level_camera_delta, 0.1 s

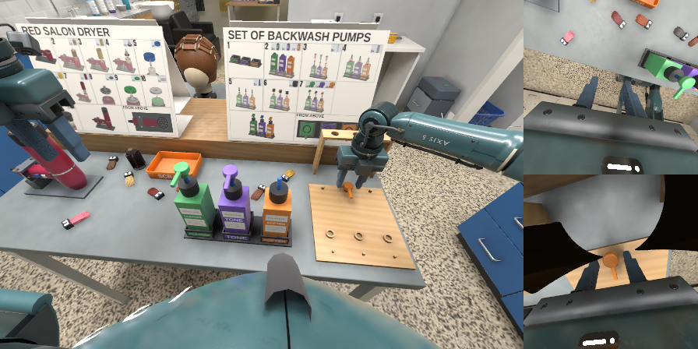R 254 434 384, 1 100 0, 100 -1 -9, 44. L -323 208 251, 0 100 1, 100 0 -3, 44. Base. Head 5 46. Camera 465, 0 72 69, 100 0 0

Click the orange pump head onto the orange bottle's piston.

R500506500500500500500 L500500500 B500500500
